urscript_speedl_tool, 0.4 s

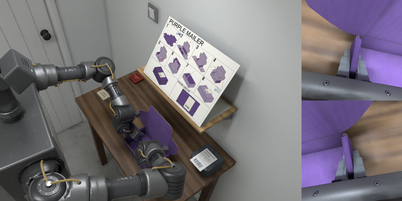R 63 1187 649, 46 83 31, 57 -1 -82, 9. L -55 1188 823, 44 84 32, 58 0 -82, 10. Base. Camera 1212, 0 74 67, 100 0 0

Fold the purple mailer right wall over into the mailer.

speedl(in_tool([0.000, 0.000, 0.000, 0.00, 0.00, 0.00]), a=5) # right
rq_move(255) # right
speedl(in_tool([0.062, -0.032, -0.152, -0.01, -0.18, 0.00]), a=5) # left
rq_move(161) # left
set_base([-0.001, 0.000, -0.002])
